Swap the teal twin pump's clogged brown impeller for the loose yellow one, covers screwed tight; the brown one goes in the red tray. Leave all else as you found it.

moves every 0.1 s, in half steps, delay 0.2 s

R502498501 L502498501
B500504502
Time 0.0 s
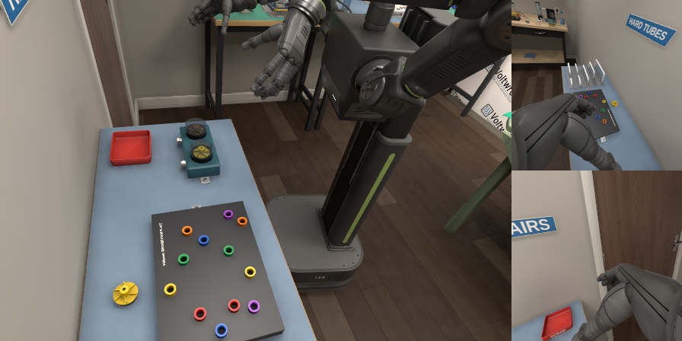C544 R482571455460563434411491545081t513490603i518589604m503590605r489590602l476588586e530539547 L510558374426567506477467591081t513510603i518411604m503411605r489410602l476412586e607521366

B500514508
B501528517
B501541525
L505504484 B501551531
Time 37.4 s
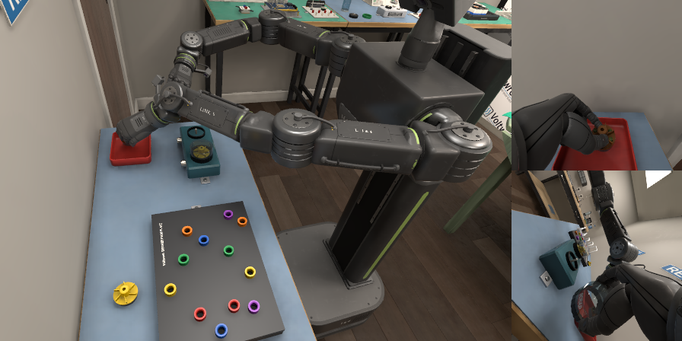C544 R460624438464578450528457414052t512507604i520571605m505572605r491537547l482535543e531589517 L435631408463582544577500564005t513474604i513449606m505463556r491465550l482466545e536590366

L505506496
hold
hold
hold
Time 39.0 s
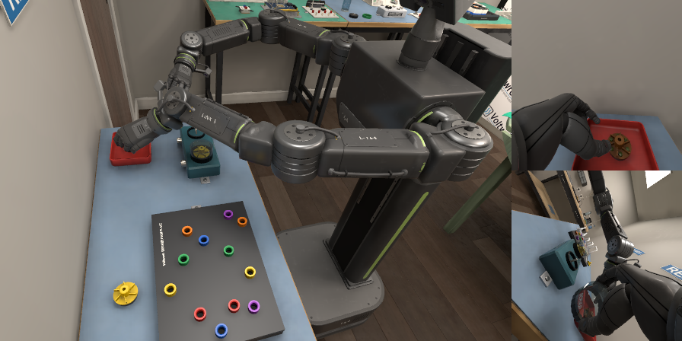C544 R460624438464578450528457414052t512507604i520571605m505572605r491537547l482535543e531588517 L438629399459581543574502568021t513484605i513437606m505464559r491465552l482466546e536589352

L547498358502476501500l500500501
L547500358502476501500m500500501l500500501e543500395
L546502357502476501500r500501501l500500501e548500401
L546502357502476501500l501500501e550500408
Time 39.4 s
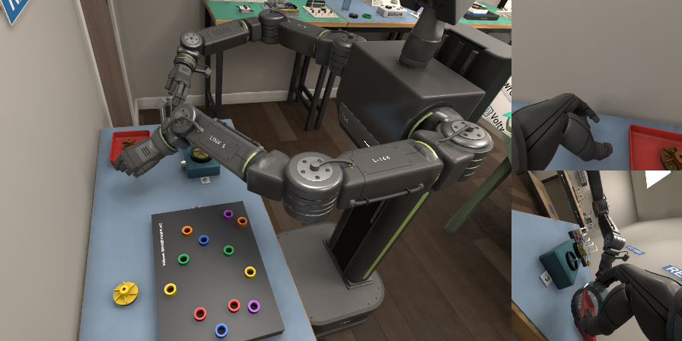C544 R460624438464578450528457414052t512507604i520571605m505572605r491537547l482535543e531588517 L444629377453579538564502577024t512486605i512436606m505463562r491465554l481466547e541590332

L546502357502476501500l501500501e554500413
L546502357502476501500r500500501e558500418
L546500357502476501500l500500501e559498424
L546500357502476501500e563500427
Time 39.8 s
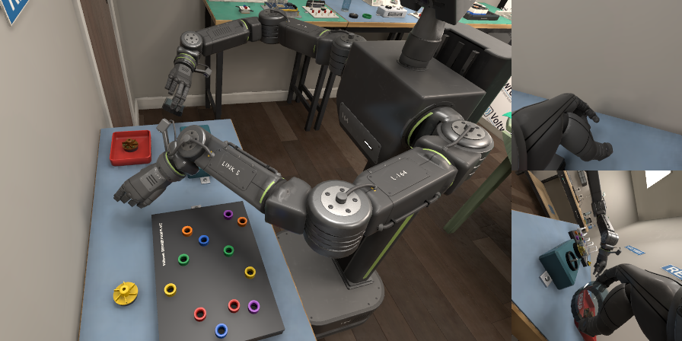C544 R460624438464578450528457414052t512507604i520571605m505572605r491537547l482535543e531588517 L451629355447578532554501584024t512486605i512436606m505464562r491466555l482467549e548590316

L546502357502478501500e560498435
L544504359502478501500
L544508363502478501500l501501500
L542510369502478501500
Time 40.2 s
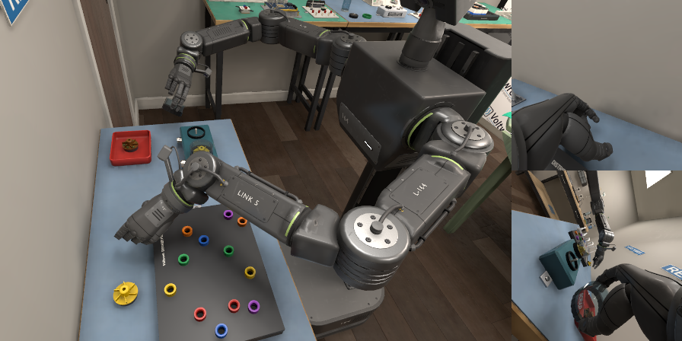C544 R460624438464578450528457414052t512507604i520571605m505572605r491537547l482535543e531588517 L457629333443578526543501590024t512486605i512436606m505464562r491466556l482467550e558590305

L537510388502480501500
L528510414502484501500e532502477
L519506447
L510504473
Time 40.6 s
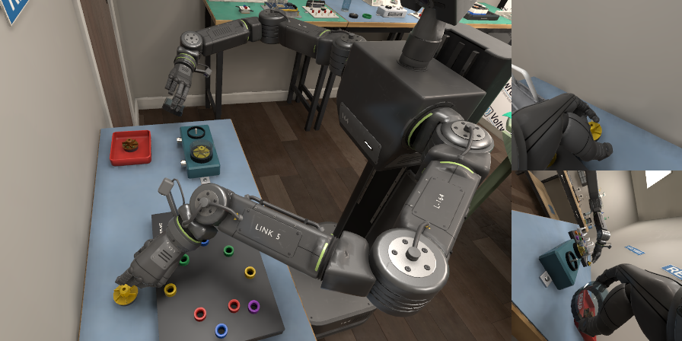C544 R460624438464578450528457414052t512507604i520571605m505572605r491537547l482535543e531588517 L463631312440577520532500595024t512486605i512436606m505464562r491466556l482467550e567591297

hold
hold
hold
L503498500
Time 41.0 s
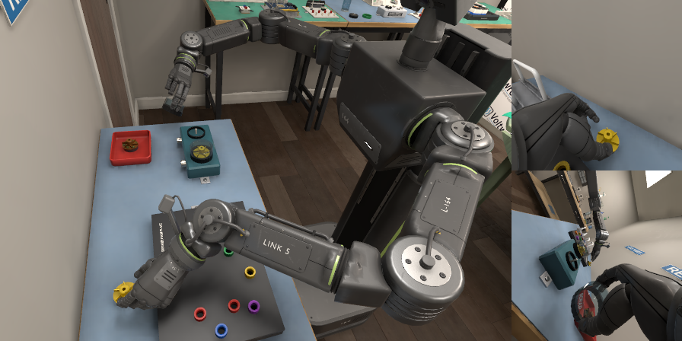C544 R460624438464578450528457414052t512507604i520571605m505572605r491537547l482535543e531588517 L465632306439577518528500596024t512486605i512436606m505464562r491466556l482467550e570591295

hold
hold
L502498501
L499498502
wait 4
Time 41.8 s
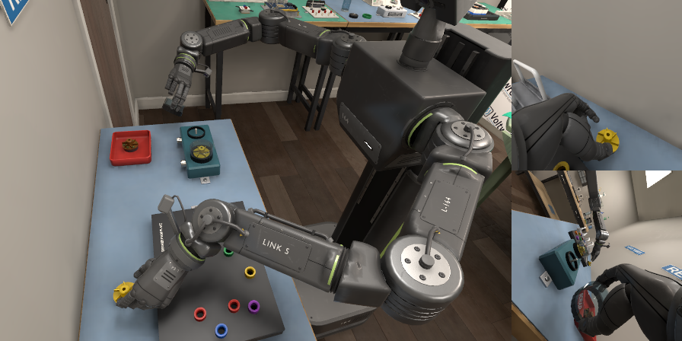C544 R460624438464578450528457414052t512507604i520571605m505572605r491537547l482535543e531588517 L465632306439577518528500596024t512486605i512436606m505464562r491466556l482467550e570591295

L497512500t500495500i500507500
L490524503
L486530505t500495500i500508500
L486526505t500495500i500508500
L490518503t500495500i501508500
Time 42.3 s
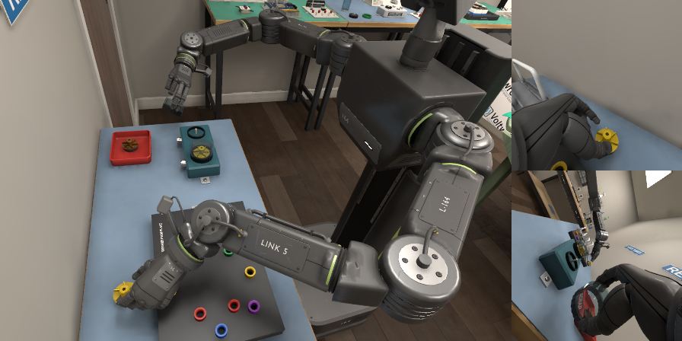C544 R460624438464578450528457414052t512507604i520571605m505572605r491537547l482535543e531588517 L464633306439577518528500596018t513483605i513440606m505464562r491466556l482467550e569591295

Lt500495500i501508500
Lt500495500i501508500
Rt499520498 Lt500495500
Lt500498499i501505498
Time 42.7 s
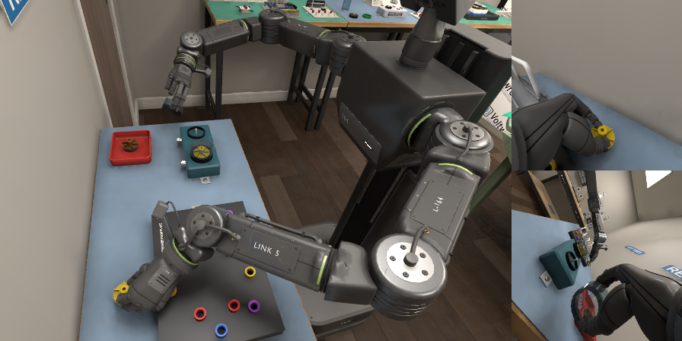C544 R460624438464578450528457414052t512507604i520571605m505572605r491537547l482535543e531588517 L462637306439577518528500596009t513478605i513449606m505464562r491466556l482467550e567593297

Lt500494498i501510497m500500499r500500499
Lt501490497i502513495m500500497r500500497l500500498
Rt502521498 Lt501489497i502511496
Lm500500497l501500498
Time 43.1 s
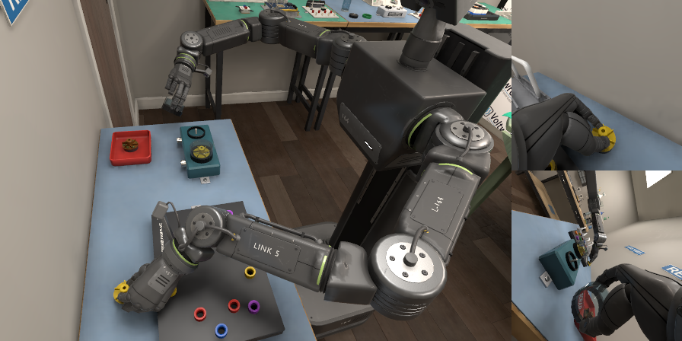C544 R460624438464578450528457414052t511507604i520571605m505572605r491537547l482535543e531588517 L462637306439577518528500596006t513477605i513452606m505464562r491466556l482467550e567593297

L503496500m500500497r500500498l501499498
L503484500r500500498
L503470502
Rt503520498 L504458515500504500500m500500497r500500498l500500498
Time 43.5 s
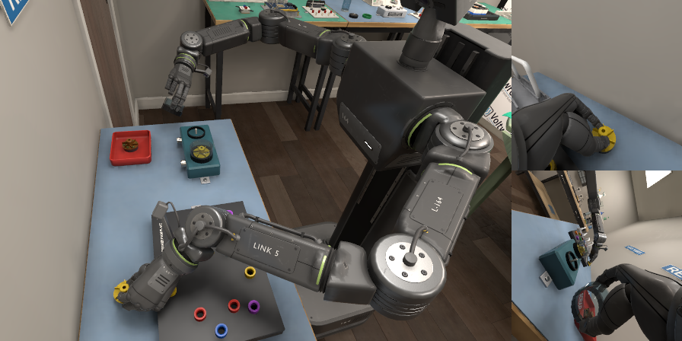C544 R460624438464578450528457414052t511507604i520571605m505572605r491537547l482535543e531588517 L462637306439577518528500596006t513476604i514453606m505464558r491466553l483467547e567593297

L506454532500510500500t501491498i501509497r500500498
L511450565500522500500t500494499i500506498r500500498e500476497
L515450598500532500500t500495499m500499500r500499499l500499500e498476499
L519454623500540500500t501494498m500500501r500499500e493474502
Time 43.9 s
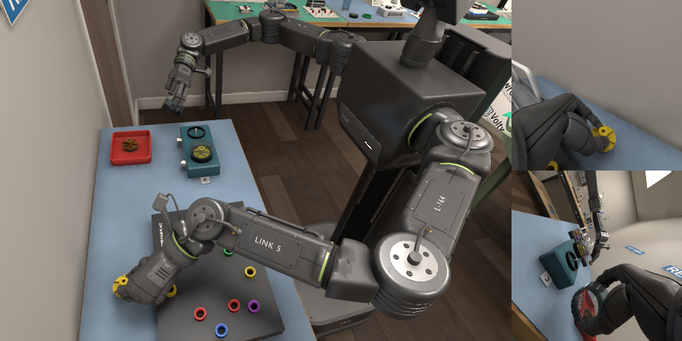C544 R460624438464578450528457414052t512507605i520571605m505571605r491537547l482535543e531588517 L462632308439577519530500595006t513476605i514453606m505463555r492466550l482467545e567591297

L521460637500544500500m500500502l500500501
L522466643500546500500t501492498i501507498
L522470645500548500500t501491498
L523472648502548501500i501509497m500500499e472488521
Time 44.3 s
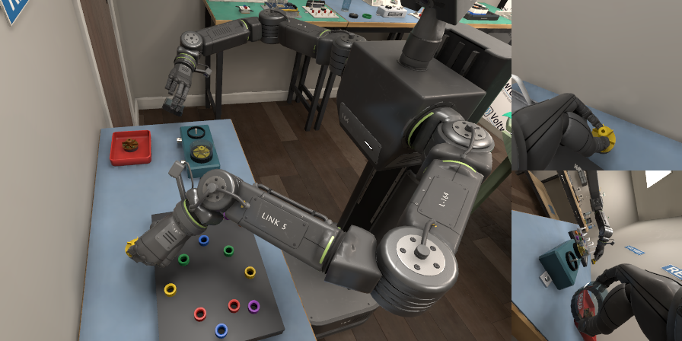C544 R460624438464578450528457414052t513507605i520571605m505571605r491537547l482535543e531588517 L465625325444577530547500588006t513477604i513453606m505463556r492465550l482466545e567588297

L523474648502548501500t501490498i502510497r500499499l500499499e469488525
L523476648502548501500i502511496m500500498r500499498e462484532
L521476647500548500500l500499498
L521476647500548500500m500499498r500499498
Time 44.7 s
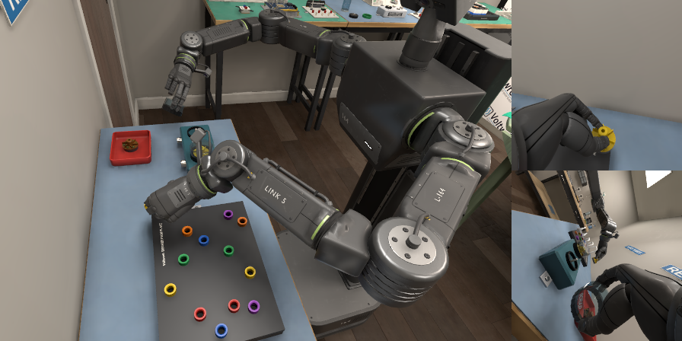C544 R460624438464578450528457414052t513507605i520571605m505571605r491537547l482535543e531588517 L468621348453577543567500574006t513476604i513452606m505463556r492465550l482466545e564586299

L521476647500548500500
L523476648500548500500e450490550
L523480648500548500500e449490556
L521486650503548500500e448490564
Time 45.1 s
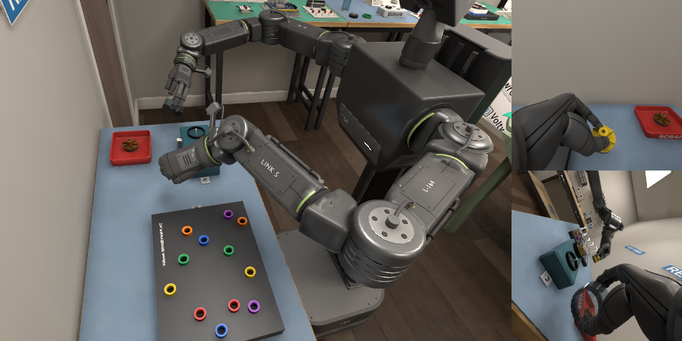C544 R460624438464578450528457414052t513507605i520571605m505571605r491537547l482535543e531589517 L471617372465577553584501555006t513477605i514453606m505462554r492464547l482465543e557584305

L521494650503548500500e449496569
L521506647503546500500e451502573
L521516637500544500500e454508576
L517526615500536500500e463512567
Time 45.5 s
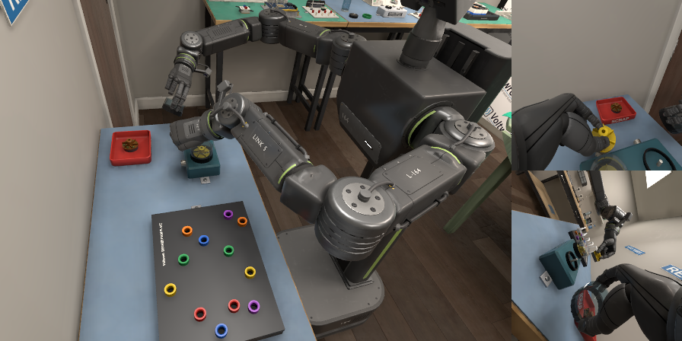C544 R460624438464578450528457414052t513507605i520571605m505571605r491537547l482535543e531588517 L474615396480577560595500532006t513477605i514453606m505462553r492464547l482465543e549583314

L514528585502528501500
L509522552502518501500
hold
Lt502492498i501506498
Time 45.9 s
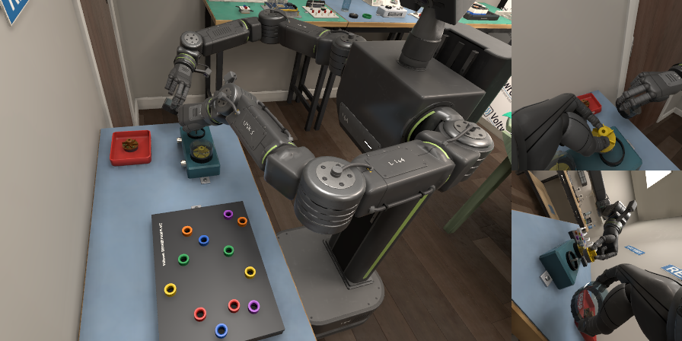C544 R460624438464578450528457414052t513507605i520571605m505571605r491537547l482535543e531588517 L477618415493577563599500511006t513477605i514453606m505462553r492464547l482465543e543584325

Lt502494499i501505499m500500501r500501501l501500501
L503500500t502493499m500501502r500501502l501501502
Lm500501503r500501502
Lr500501502
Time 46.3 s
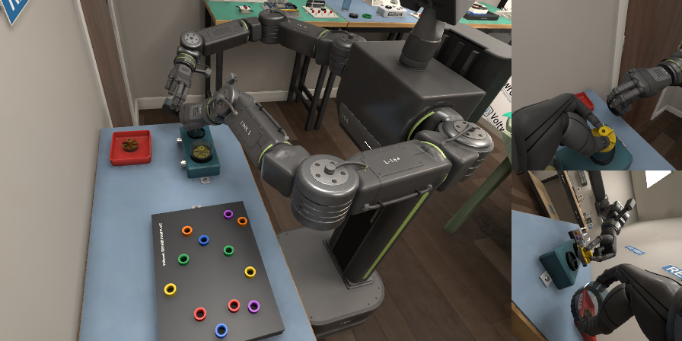C544 R460624438464578450528457414052t513507605i520571605m505571605r491537547l482535543e531588517 L477620418496577564600500507007t513477605i514452606m505462554r492464547l482465543e542585327

hold
Rt500521498
L502500497
hold
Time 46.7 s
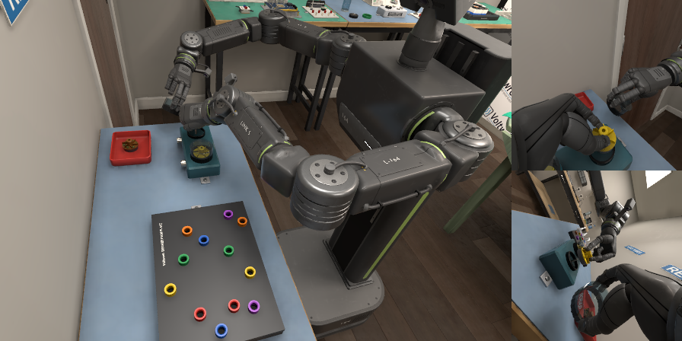C544 R460624438464578450528457414052t513507605i520571605m505571605r491537547l482535543e531588517 L477620418496577564600500507006t514476605i514452607m505463556r492465550l482466545e542585327

hold
hold
L504502495502500501500
L504506495502500504500
L504512495t500494498m500500501l500500501
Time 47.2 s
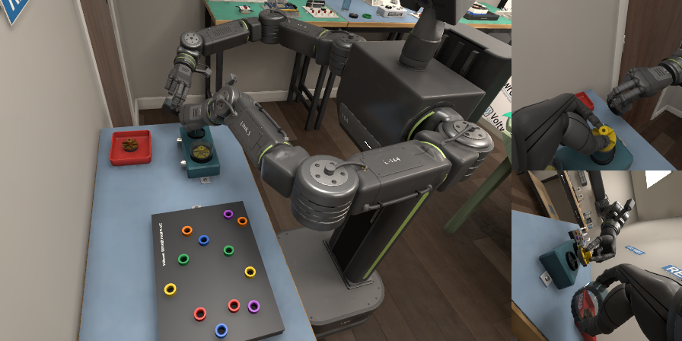C544 R460624438464578450528457414052t512507605i520571605m505571605r491537547l482535543e531588517 L477620418495577564600500507006t514476605i514452607m505463557r492465550l482466545e542585327

L504516495
L502522497
L502524497
Rt502520498m500491499 L501524498
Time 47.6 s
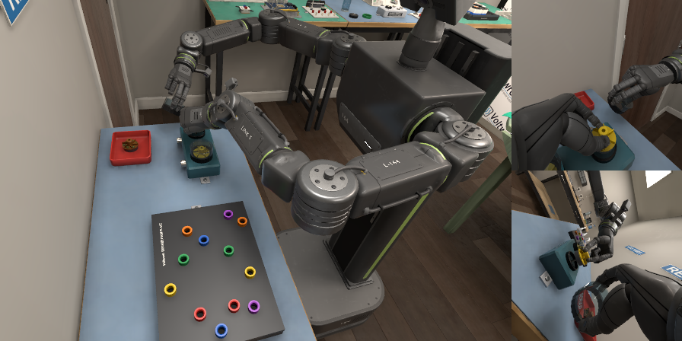C544 R460624438464578450528457414052t512507605i520571605m505571605r491537547l482535543e531588517 L477622418494576564600502507006t513476605i514452607m505463557r492465550l482466546e543587326

L503520500
L503512500
L504506498
hold
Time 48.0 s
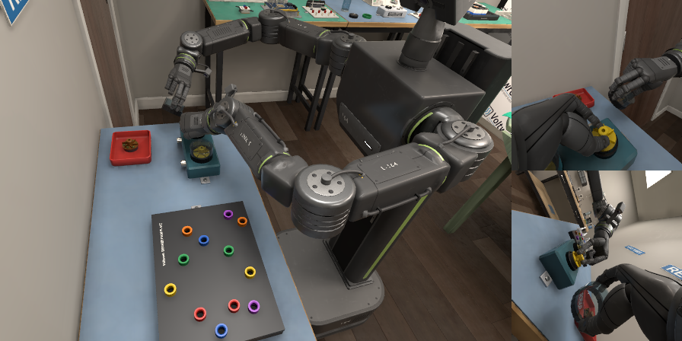C544 R460624438464578450528457414052t512507605i520571605m505571605r491537547l482535543e531588517 L477626418494576564600502507006t513476604i514452607m505463557r492465550l482466546e543590326

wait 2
Lt500497500i500504499
R502496497 Lt499500500i500501500
R509490492507496498500 Lt500501500i500499500
R513484485512492494500 L501496498t500502500i500499500
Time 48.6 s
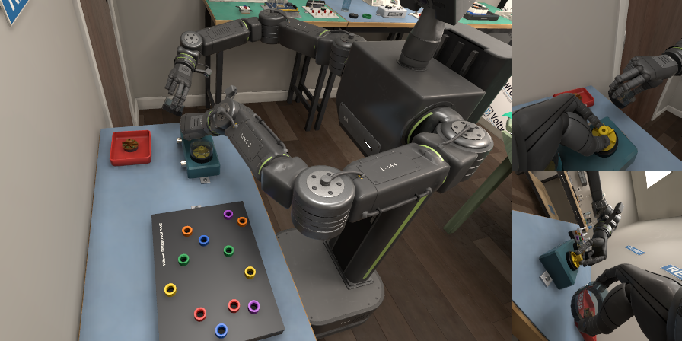C544 R460624438464578450528457414052t512507605i520571605m505571605r491537547l482535543e531588517 L477627417494576564600502507006t513476605i514451607m505463557r492465550l482466546e543590326

R522474474522486491500 L502480497t500503500i500498500
R529464464529482487500 L509464492500496500500t500503500i500496500
R535464459535478486500 L527454467498486499500t500508500i499485498m500500502r500500502l500500501e512472474
R539468457539476484500e458464456 L547456440497476498500t500512500i499480498m500500503r500501503e524472451
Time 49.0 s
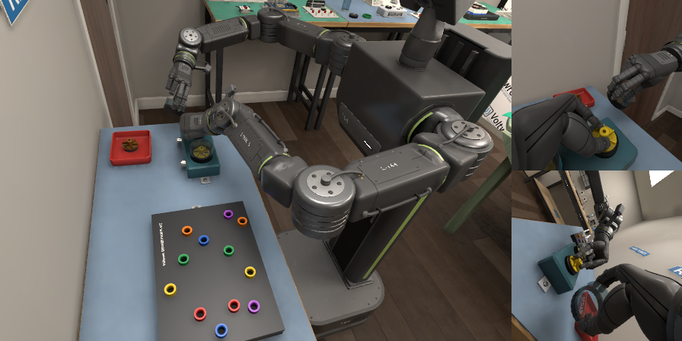C544 R462622436469583453530462413052t512507605i520571605m505571605r491537547l482535543e529587516 L477626417494576564600502507009t513479605i514452607m505463557r492465550l482466546e543590326

R540474455540476482500e455466450 L563462415495466496500t499516500i499481498m500500504r500501504l500500502e535472432
R540482455540476482500e456472445 L573470400492462497500t499517500i499483499m500500502
R539488454540476482500e455470440 L578472394492458497500t500518499i500484500m500500502
R539492454540474482500e454468431 L581474390491458496500t500515498i500484499r500500501l500500501
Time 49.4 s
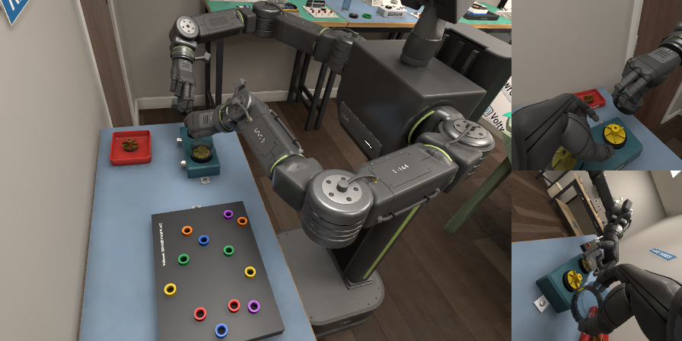C544 R468618430481593468539477411052t512507605i520571605m505571605r491537547l482535543e524581510 L483620408487577562598501520033t513493605i513431605m505463561r492466554l482466548e546586320

R539496457539476484500 L580476395494458495500i500487498l500501502
R538498458536476484500 L575478399494460495500e554456443
R532502464532480487500 L563482415494466495500e546442457
R526504472526484489500e475478447 L549486434492474497500e538438468
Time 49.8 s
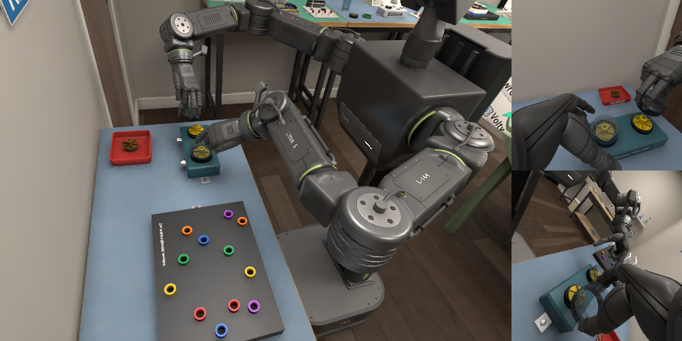C544 R474617424493599487549492413052t512507605i520571605m505571605r491537547l482535543e517576501 L495616392476580555591500541059t513510603i512412604m505463562r492466555l482467549e554582308

R519504481e484482464 L532492459495482496500e523456482
Le511472496
R505500496 L509498492498496499500
hold
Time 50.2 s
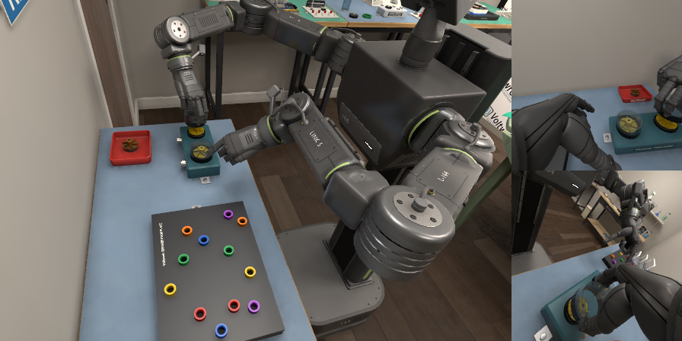C544 R478618420500600499556500417052t512507605i520571605m505571605r491537547l482535543e513573492 L502614382469582549585500553061t513510603i512411604m505463562r492466555l482467550e561574302

hold
L503498500
hold
hold
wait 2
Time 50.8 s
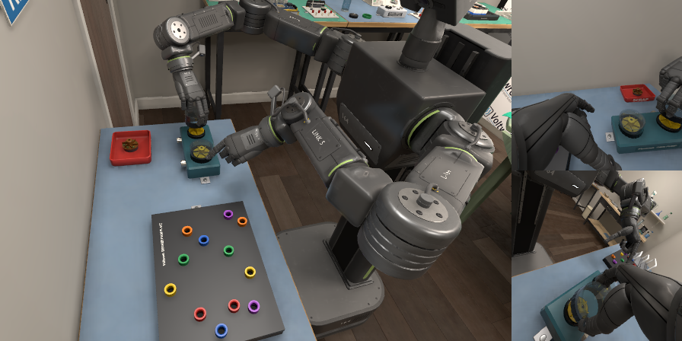C544 R478618420500600500556500417052t512507605i520571605m505571605r491537547l482535543e513572492 L502614381469582548584500554061t513510603i512411604m505463562r492466555l482467550e561572302

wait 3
R502510501
R502520501
R502532501
R502536501
R502536501
